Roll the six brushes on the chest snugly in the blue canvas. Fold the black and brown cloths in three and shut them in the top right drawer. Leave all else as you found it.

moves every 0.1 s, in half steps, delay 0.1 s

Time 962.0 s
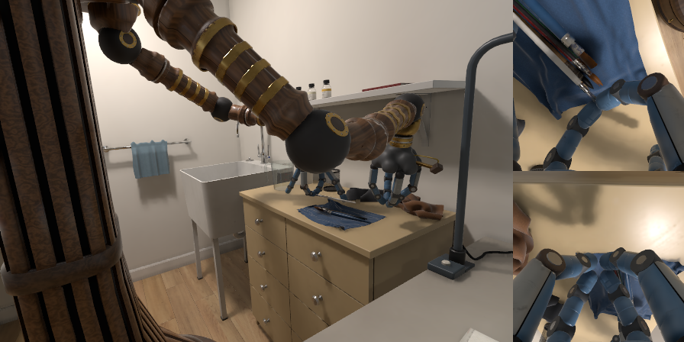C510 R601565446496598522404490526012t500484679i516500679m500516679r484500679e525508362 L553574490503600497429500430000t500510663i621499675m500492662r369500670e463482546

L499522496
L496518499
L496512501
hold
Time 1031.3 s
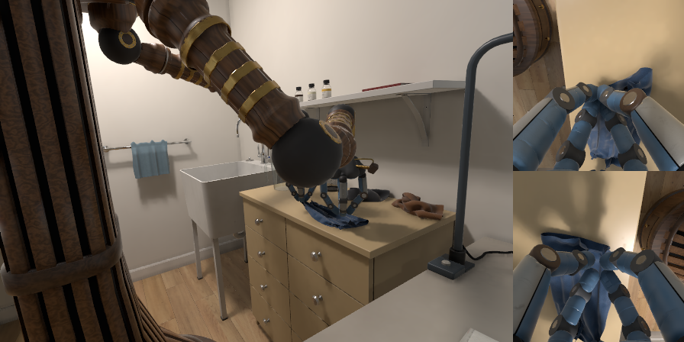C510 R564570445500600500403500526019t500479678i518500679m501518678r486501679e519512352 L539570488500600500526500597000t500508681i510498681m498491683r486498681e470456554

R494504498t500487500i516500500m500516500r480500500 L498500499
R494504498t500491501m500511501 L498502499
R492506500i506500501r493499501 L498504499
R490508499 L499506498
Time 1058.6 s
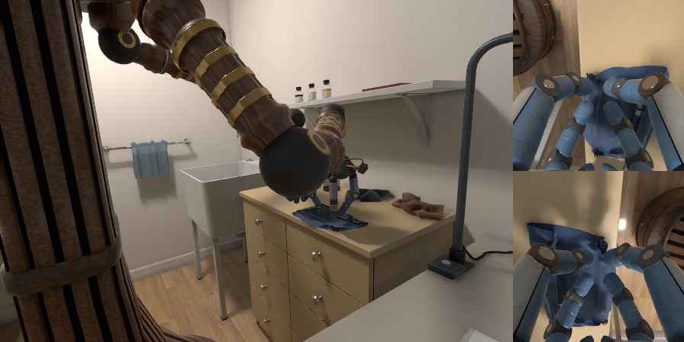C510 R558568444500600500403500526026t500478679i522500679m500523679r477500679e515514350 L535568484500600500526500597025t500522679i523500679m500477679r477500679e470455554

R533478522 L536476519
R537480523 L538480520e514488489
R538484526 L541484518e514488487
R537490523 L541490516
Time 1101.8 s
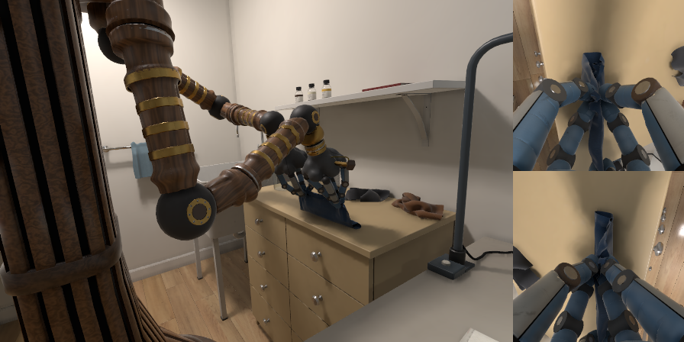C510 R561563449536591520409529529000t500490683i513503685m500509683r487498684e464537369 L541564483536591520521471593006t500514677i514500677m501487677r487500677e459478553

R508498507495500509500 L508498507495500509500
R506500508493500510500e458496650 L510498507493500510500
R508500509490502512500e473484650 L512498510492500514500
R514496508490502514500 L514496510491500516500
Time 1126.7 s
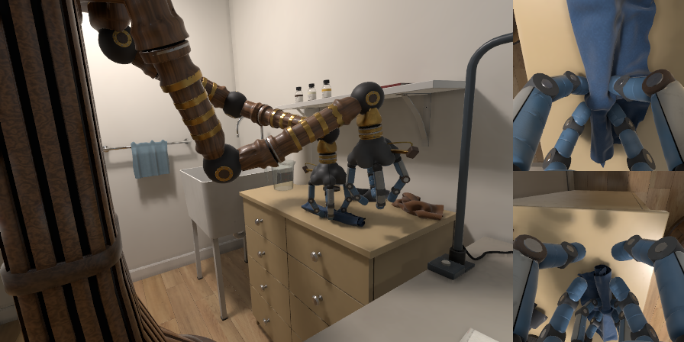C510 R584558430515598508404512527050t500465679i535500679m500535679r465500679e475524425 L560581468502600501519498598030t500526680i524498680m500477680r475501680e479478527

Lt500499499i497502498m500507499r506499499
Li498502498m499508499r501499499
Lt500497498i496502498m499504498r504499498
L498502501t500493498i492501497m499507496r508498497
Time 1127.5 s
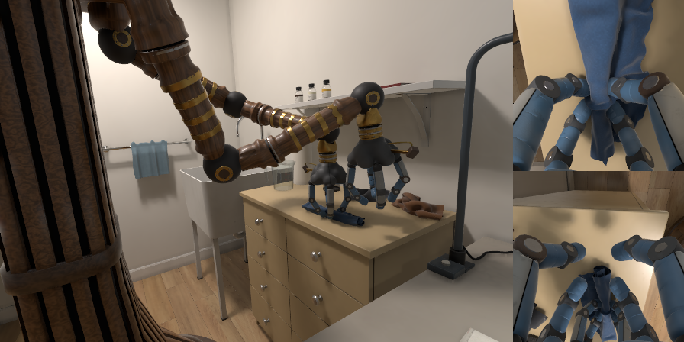C510 R584558430515598508404512527050t500465679i535500679m500535679r465500679e475524425 L560580469502600501519498598024t500523679i522498679m502479680r477502680e479478527

hold
hold
hold
hold
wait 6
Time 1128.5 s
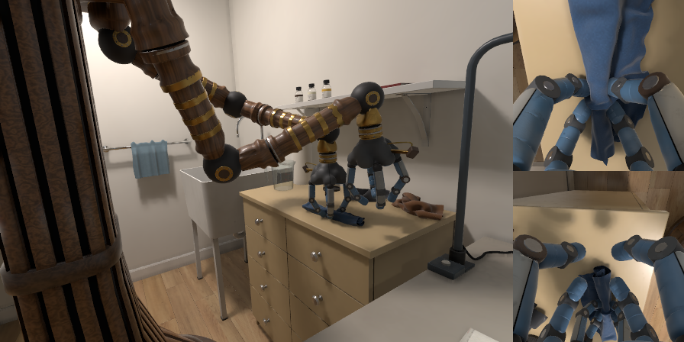C510 R584558430515598508404512527050t500465679i535500679m500535679r465500679e475524425 L560580468502600501519498598024t500523679i522498679m502480680r477502680e479478527

hold
hold
hold
hold
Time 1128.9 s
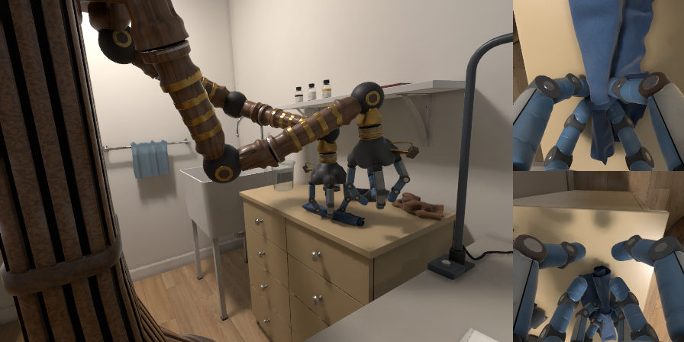C510 R584558430515598508404512527050t500465679i535500679m500535679r465500679e475524425 L560580469502600501519498598024t500523679i522498679m502480680r477502680e479478527

hold
hold
hold
hold
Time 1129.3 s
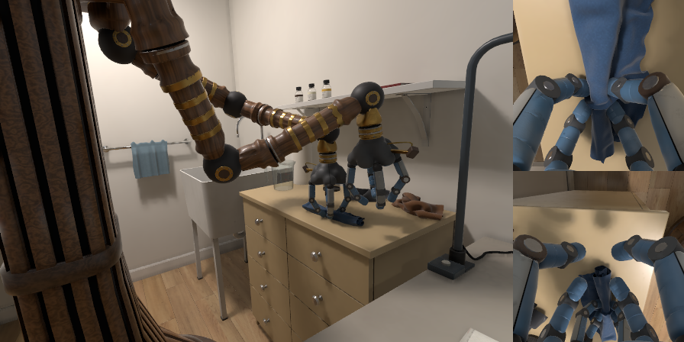C510 R584558430515598508404512527050t500465679i535500679m500535679r465500679e475524425 L560580469502600501519498598024t500523679i522498679m502480680r477502680e479478527

hold
hold
hold
hold
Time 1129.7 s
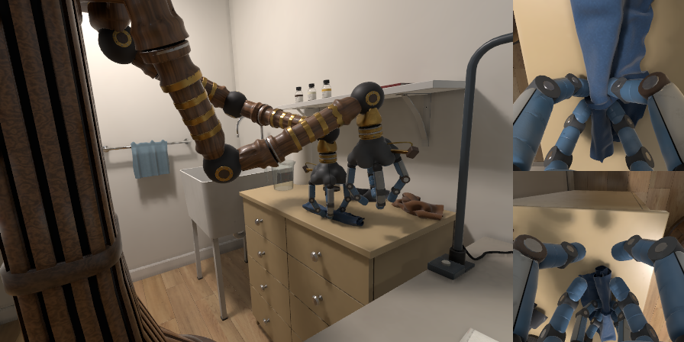C510 R584558430515598508404512527050t500465679i535500679m500535679r465500679e475524425 L560580469502600501519498598024t500523679i522498679m502480680r477502680e479478527

L498500501
L498496501
L496492499
L496488499
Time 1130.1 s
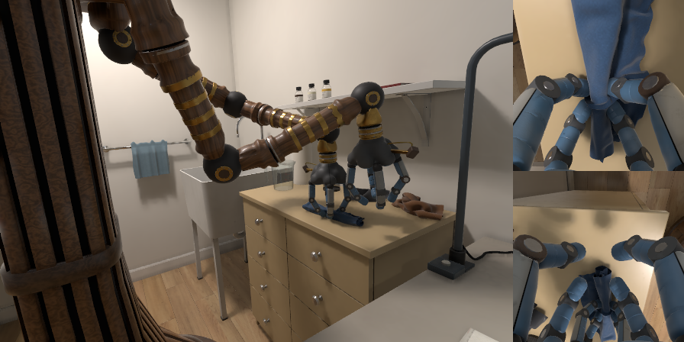C510 R584558430515598508404512527050t500465679i535500679m500535679r465500679e475524425 L560580468502600501519498598023t500523679i522498679m502480679r478503680e479478527

L498484501
L498482501
L498480499
L496480499
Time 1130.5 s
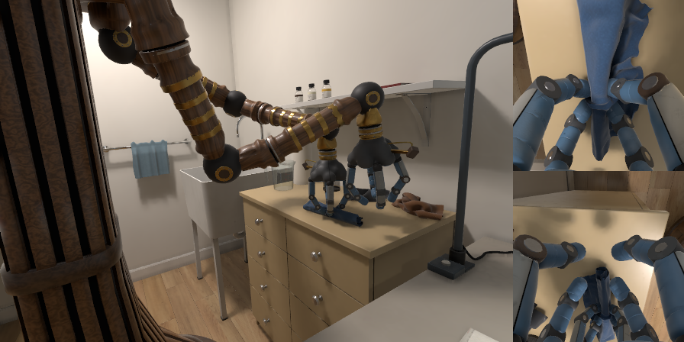C510 R584558430515598508404512527050t500465679i535500679m500535679r465500679e475524425 L560576469502600501519498598022t500522679i521498679m502481679r479502679e479477528

L496480499
L496480499499502502500
L496480501
L496480501e505488504
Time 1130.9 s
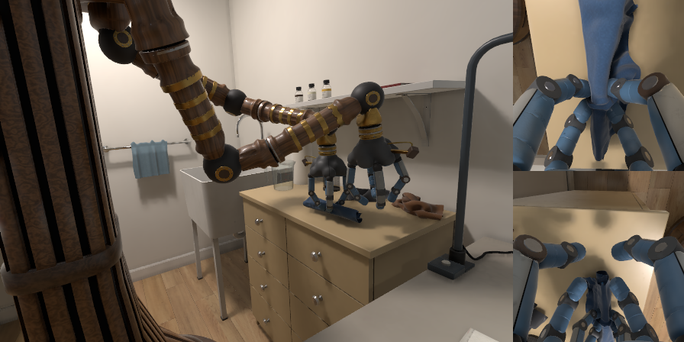C510 R584558430515598508404512527050t500465679i535500679m500535679r465500679e475524425 L560573468502600501520498598022t500522679i521498679m502481679r479502679e479475530

L494482498498500501500e505488504
L494482500
L494484500499502502500
L496484501
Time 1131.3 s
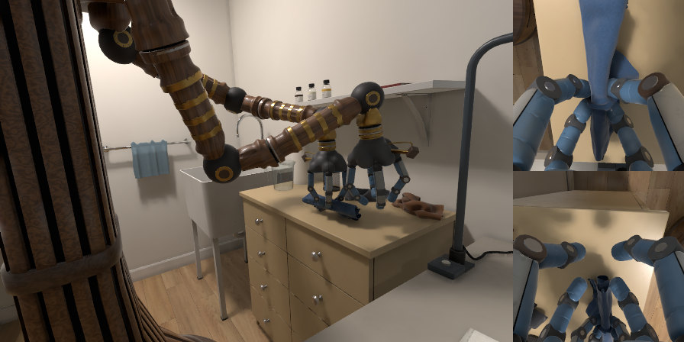C510 R584558430515598508404512527050t500465679i535500679m500535679r465500679e475524425 L559569468501600500521500598022t500522679i521498679m502481679r479502679e479473531

L496488501
L496490501499500502500
hold
hold
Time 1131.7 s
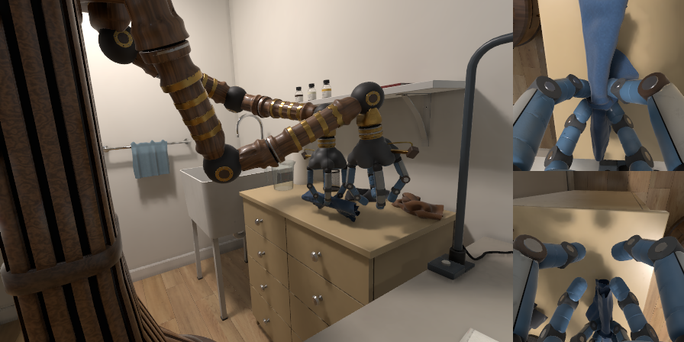C510 R584558430515598508404512527050t500465679i535500679m500535679r465500679e475524425 L559567468500600500521500598021t500522679i521498679m502481679r479502679e479472532

hold
hold
hold
hold
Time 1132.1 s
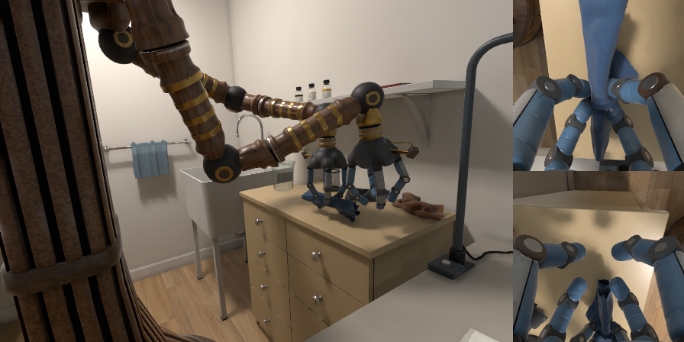C510 R584558430515598508404512527050t500465679i535500679m500535679r465500679e475524425 L559567468500600500521500598021t500522679i521498679m502481679r479502679e479472532

hold
hold
hold
hold
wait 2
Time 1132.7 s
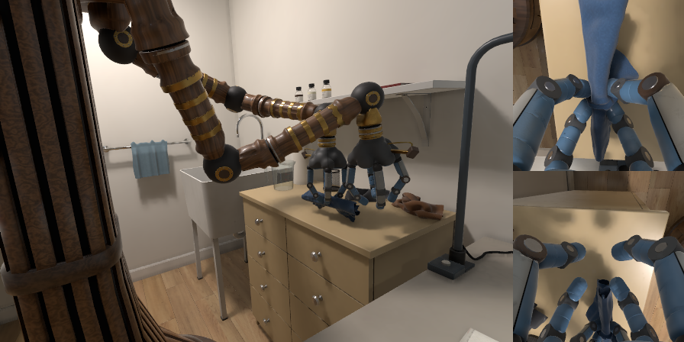C510 R584558430515598508404512527050t500465679i535500679m500535679r465500679e475524425 L559567468500600500521500598021t500522679i521498679m502481679r479502679e479472532

hold
L493496504
L490494507
L486492511
L483492514498502501500
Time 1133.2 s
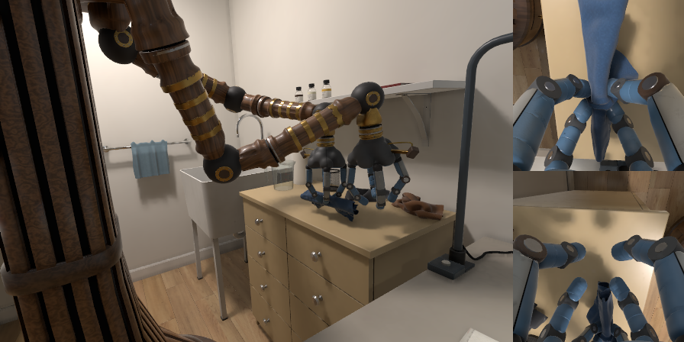C510 R584558430515598508404512527050t500465679i535500679m500535679r465500679e475524425 L557567470500600500521500598021t500522679i521498679m502482679r479502679e478472534

L483490516
L480490519499502502500
L477488520499502504500
L474488524499502504500
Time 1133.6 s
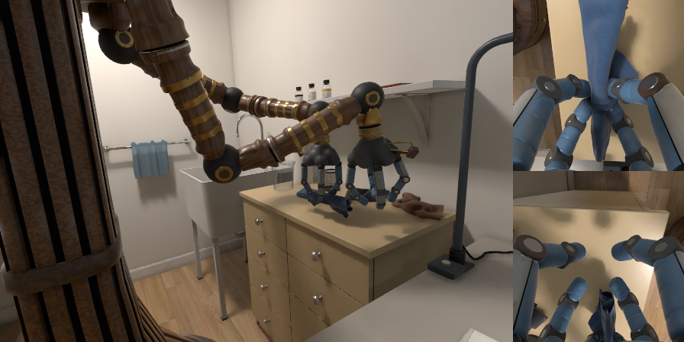C510 R584558430515598508404512527050t500465679i535500679m500535679r465500679e475524425 L552564474498600499523502597021t500522679i521498679m502482678r479502679e475472539

L472488525497502503500
L471492529497502503500e483496528
L466494530499502504500
L466496532498502506500
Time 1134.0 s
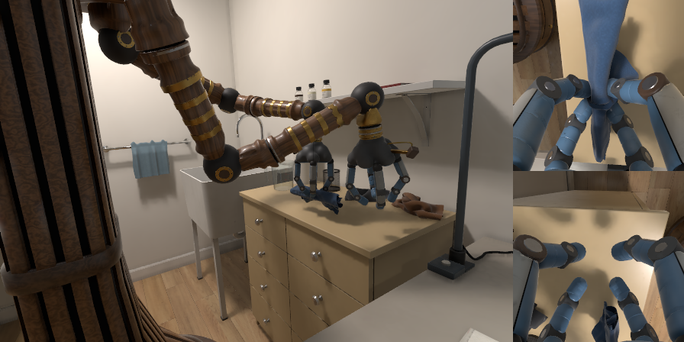C510 R584558430515598508404512527050t500465679i535500679m500535679r465500679e475525425 L546563481496600497524504597021t500522679i521498679m502482678r479502679e470472546

L465496534496502505500
L463496533496502505500
L463498533498502506500
L463498533498502506500i495502498
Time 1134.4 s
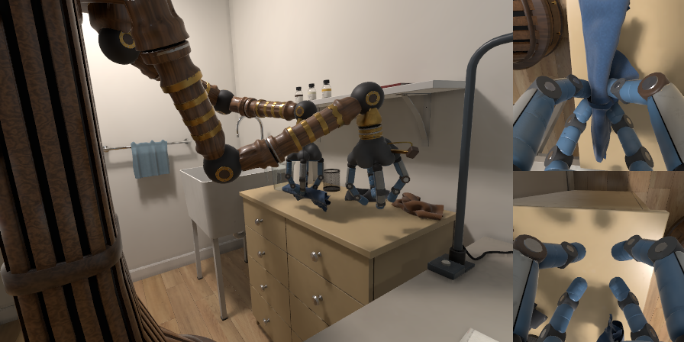C510 R584558430515598508404512527050t500465679i535500679m500535679r465500679e475525425 L538563488492600495525507596021t500522679i520498679m502482678r479502679e463473553

L465498535498502506500e475494528
L465498535498502506500
L465496534498502506500
L462498530496502505500
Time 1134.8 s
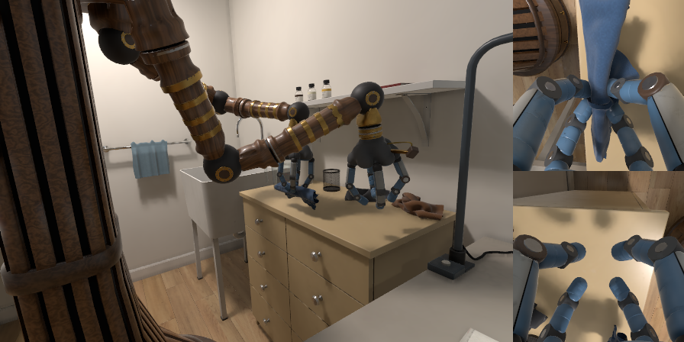C510 R584558430515598508404512527050t500465679i535500679m500535679r465500679e475525425 L531562495489599494526509596021t500522679i520498679m502482678r479502679e456472559

L461498532496502505500
L461498532498502506500
L464498531499502504500
L463498527499502504500e475492522
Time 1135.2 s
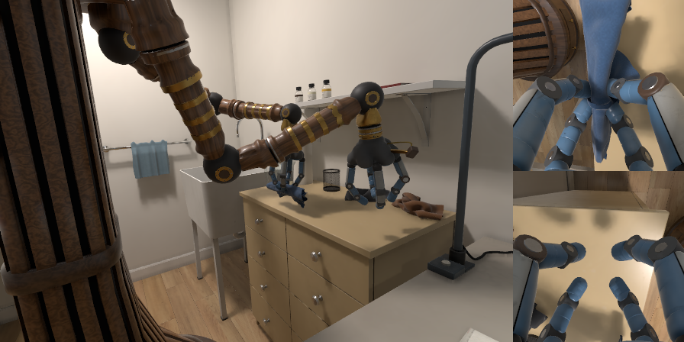C510 R584558430515598508404512527050t500465679i535500679m500535679r465500679e475525425 L522562503486599492528512595020t500522679i520498679m502482678r479502679e448473565

L461498526498502506500
L461498526498502508500
L457500525496502507500
L451500523496502507500
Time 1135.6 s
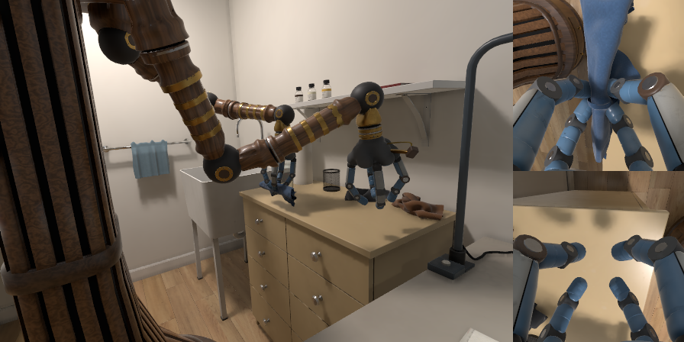C510 R584558430515598508404512527050t500465679i535500679m500535679r465500679e475524425 L515562508482598490528515595020t500522679i520498679m502482678r480502679e441472570

L446502522498502508500
L444502521498500508500
L445504517495500509500
L447504516495502509500
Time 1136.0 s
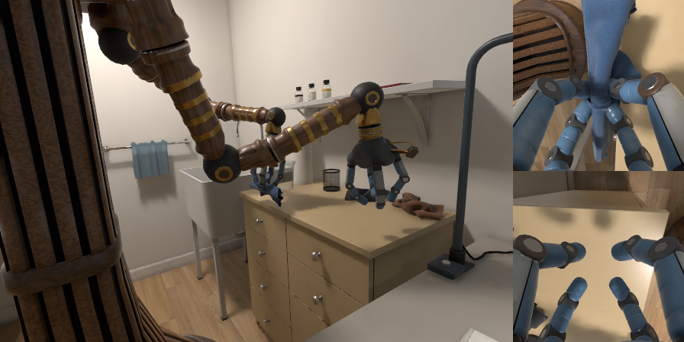C510 R584558430515598508404512527050t500465679i535500679m500535679r465500679e475524425 L502563512477596487528519594020t500522679i519498679m502482678r480502679e432473574

L452506513498502508500e476498512
R499500498 L459506511498502508500
L470508510498502508500
L479510506498500508500
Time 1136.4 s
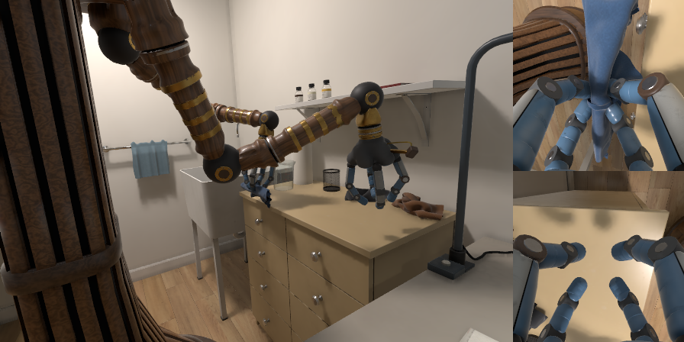C510 R584558430515598508404512527050t500465679i535500679m500535679r465500679e475525425 L493565515471595485528523593020t500522679i519498678m502482678r480502679e426473577

L489512503
L493518502499500502500
L494524500
L494526500
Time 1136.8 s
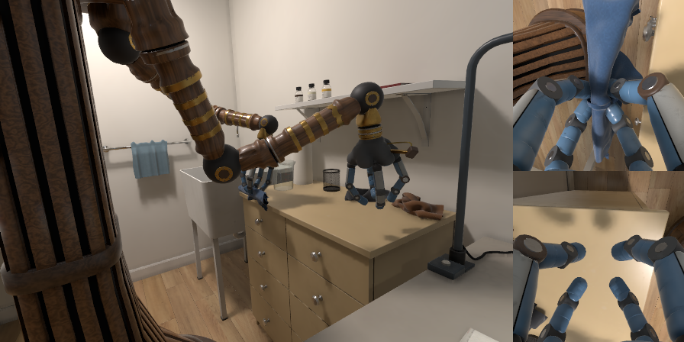C510 R584558430515598508404512527050t500465679i535500679m500535679r465500679e475525425 L491570516469594484528525593020t500522679i519498678m502482678r480502679e425476576

L496526499
L498524499
L499520498
L499514498
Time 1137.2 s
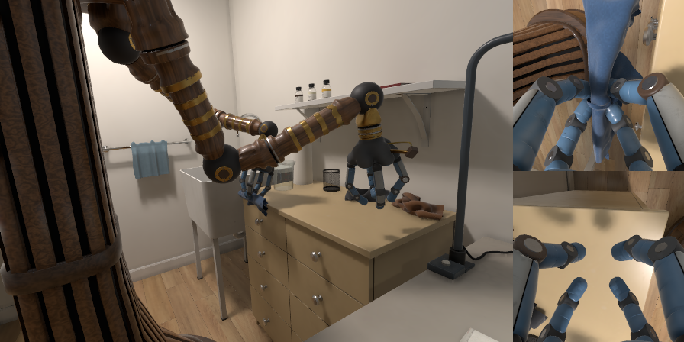C510 R584558430515598508404513527050t500465679i535500679m500535679r465500679e475525425 L491575516469594484528525593020t500522679i519498678m502482678r480502679e425478575

L499508498
hold
hold
hold
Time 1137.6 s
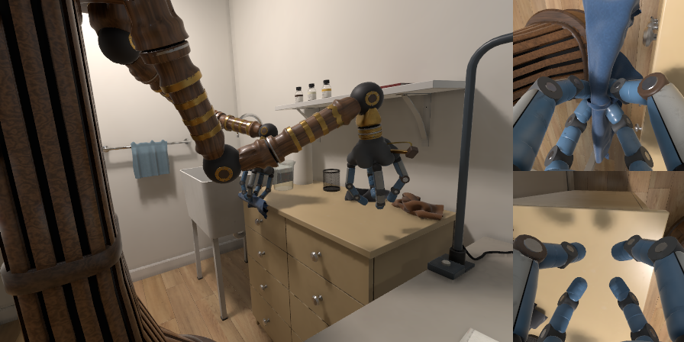C510 R584558430515598508404513527050t500465679i535500679m500535679r465500679e475525425 L491576516469594485528524593020t500522679i519498678m502482678r480502679e425479574

hold
hold
L501498498i496502498
hold
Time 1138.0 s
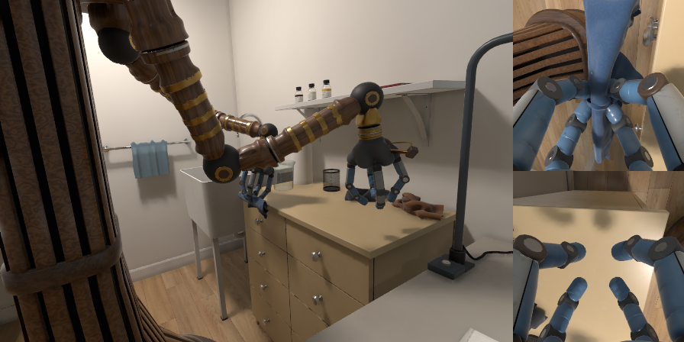C510 R584558430515598508404513527050t500465679i535500679m500535679r465500679e475525425 L491576516469594485528524593020t500522679i519498678m502483678r480502679e425479574

hold
hold
hold
hold
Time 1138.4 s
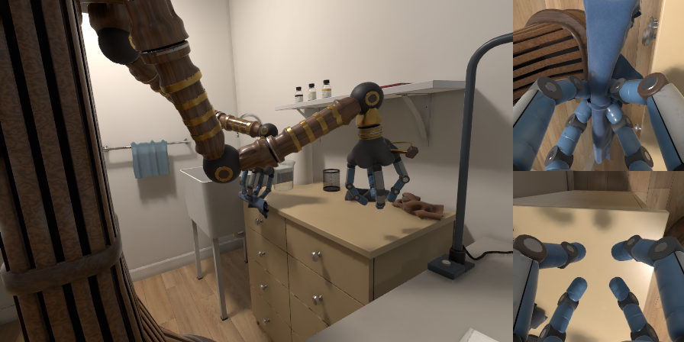C510 R584558430515598508404512527050t500465679i535500679m500535679r465500679e475525425 L491576516469594485528524593019t500522679i519498678m502483678r480502679e425479574

hold
hold
hold
hold
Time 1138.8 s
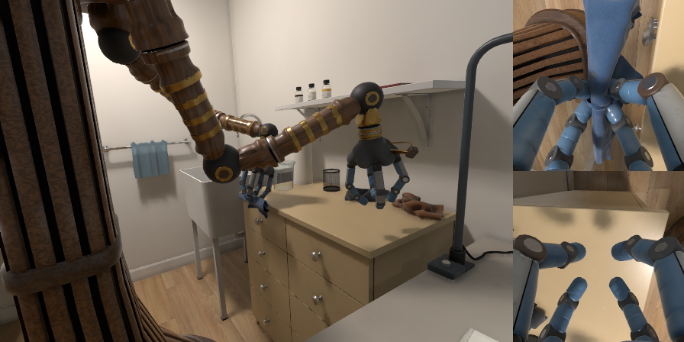C510 R584558430515598508404513527050t500465679i535500679m500535679r465500679e475525425 L491576516469594485528524593019t500522679i519498678m502483678r480502678e425479574

L502498499
L506498502501500498500
L510498503
L513496506501500498500
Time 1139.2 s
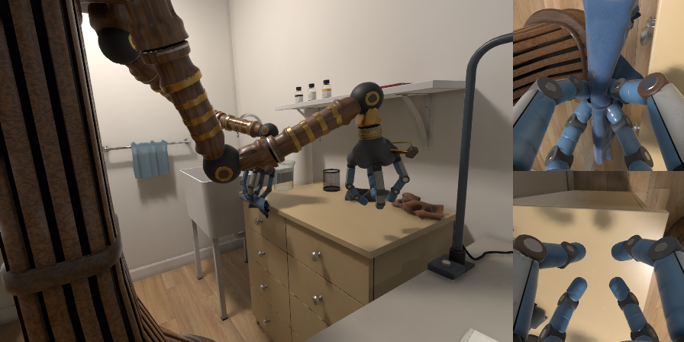C510 R584558430515598508404513527050t500465679i535500679m500535679r465500679e475525425 L493576517470594485528524593019t500522678i519498678m502483678r480502678e426479574

L515496506501500496500
L516496509503500497500
L518498509503500497500e515490498
L520498510504500495500
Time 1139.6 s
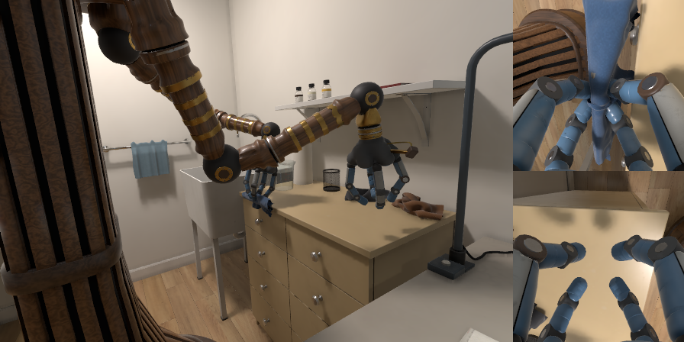C510 R584558430515598508404513527050t500465679i535500679m500535679r465500679e475524425 L496576519472595486528522593019t500522678i519498678m502483678r480502678e427477574

L520498510502500494500
L519498508502500492500
L519498508505500491500
L518496509505500489500
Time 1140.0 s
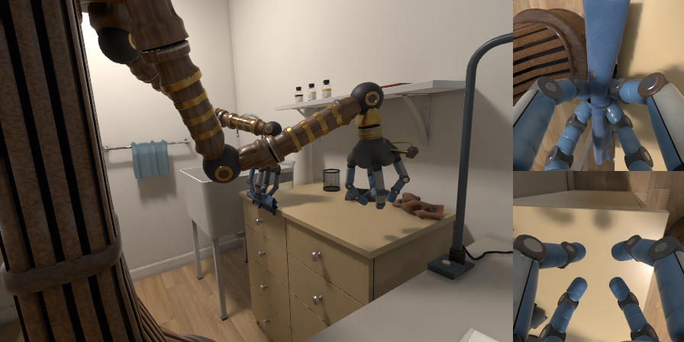C510 R584558430515598508404512527050t500465679i535500679m500535679r465500679e475524425 L501576522477597488530518594019t500522678i519498678m502483678r480502678e428477574

L516498509505500489500
L516498509505500489500
L515498506505500489500
L515498506505500489500
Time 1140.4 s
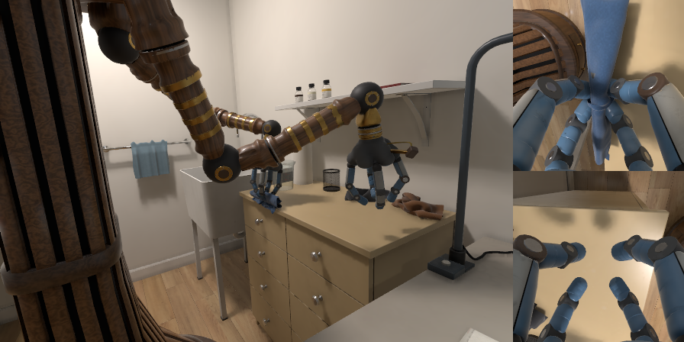C510 R584558430515598508404512527050t500465679i535500679m500535679r465500679e475524425 L505576524485598492531513594019t500522678i519498678m502483678r480502678e427476575

L513500506505500489500
L513500506505500489500
L513500506505500489500
L513500506505500489500
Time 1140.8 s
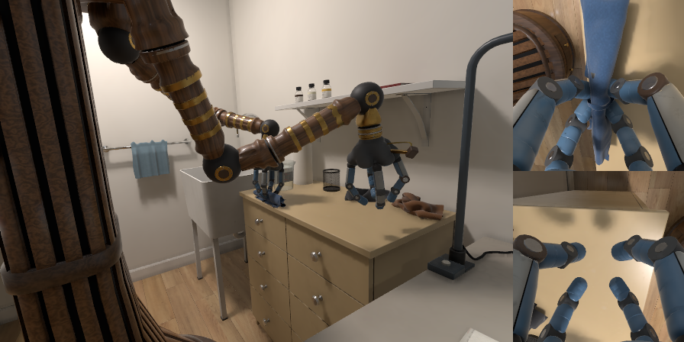C510 R584558430515598508404512527050t500465679i535500679m500535679r465500679e475524425 L509576526493600496532506595019t500522678i519498678m502483678r480502678e425476575

L511500505507500490500
L511500505505500489500
L511500505505500489500
L511500505505500489500e499498502
